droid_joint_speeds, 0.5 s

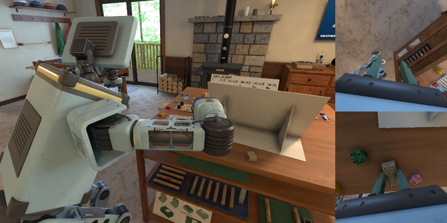R joints 126 58 -98 105 -90 84 20, 514 -314 19, 0 0 -100, 45 -89 0, 30. L joints 130 65 -77 128 104 -103 -59, 397 287 147, 0 1 -100, 83 -56 0, 50. Torso joints 318. Base. Camera -125 -707 540, 65 63 -43, 69 -72 0

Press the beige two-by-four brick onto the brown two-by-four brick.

[0.21, -0.13, 0.06, 0.22, 0.18, 0.16, -0.50, 1.00, 0.01, 0.00, 0.01, -0.01, 0.01, -0.01, 0.00, 0.54, -0.005, 0.000, 0.000, 0.000]
